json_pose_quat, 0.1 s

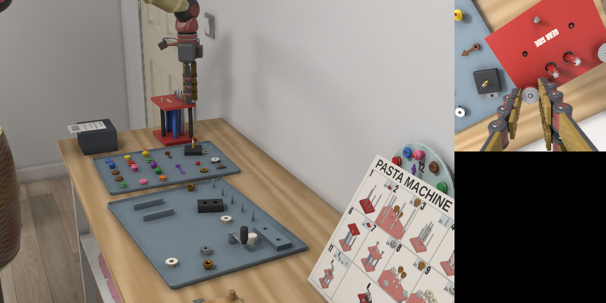R 819 101 162, 0 0 -100, 64 77 0, 22. Base. Camera -209 -1566 745, 54 76 -37, 81 -58 -1
{"arm": {"position": [0.819, 0.101, 0.162], "rotation": [0.000, -0.338, -0.941, 0.002], "gripper": 0.022}, "base": [0.000, 0.000, 0.000]}

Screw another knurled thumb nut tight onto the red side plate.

{"arm": {"rotation": [0.001, -0.474, -0.881, -0.002], "gripper": 0.018}}
